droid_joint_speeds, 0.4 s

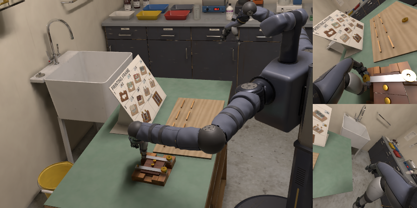R joints 97 54 -63 107 -106 97 -132, 537 -246 293, 0 0 -100, 100 0 0, 96, tips 15 -12 123, 21 106 124, 4 106 125, -13 107 122, -28 104 102. L joints 83 107 -93 95 123 -57 -60, 361 562 55, 1 0 -100, -82 57 0, 17, tips 16 -31 124, 23 -63 125, 6 -62 126, -10 -43 56, -22 -42 51. Torso joints 655. Base. Camera -607 1228 966, 68 -54 -50, -65 -75 -8

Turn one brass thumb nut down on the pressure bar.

[0.00, 0.00, 0.00, 0.00, 0.00, 0.00, 0.00, 0.00, 0.000, 0.000, 0.000, 0.000, 0.000, 0.000, 0.000, 0.000, 0.000, 0.000, 0.000, 0.000, 0.000, 0.000, 0.000, 0.01, -0.66, 0.06, -0.82, 0.15, -1.38, -1.84, 0.98, 0.000, 0.000, 0.000, 0.000, 0.000, 0.000, 0.000, 0.000, 0.000, 0.000, 0.000, 0.000, 0.000, 0.000, 0.000, 0.000, 0.000, 0.000, 0.000]
